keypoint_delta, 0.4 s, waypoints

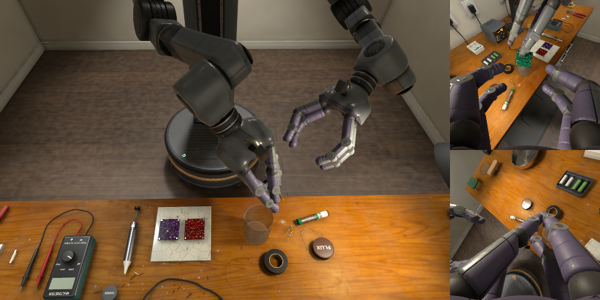R 116 513 322, 58 78 -23, -71 35 -61, 0, tips 22 26 173, 22 38 189, -22 9 184, -22 -8 183. L 198 502 415, -61 57 -55, -62 9 78, 75, tips 22 47 176, 22 -47 176, -22 -47 176, -22 47 176. Camera 1473, 1 77 64, 100 -1 0

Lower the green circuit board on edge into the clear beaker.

R510497487457524479455514478t500517488i500475497m499493498r500505498 L529474525500499500505509504t500500500i500500500m500500500r500500500
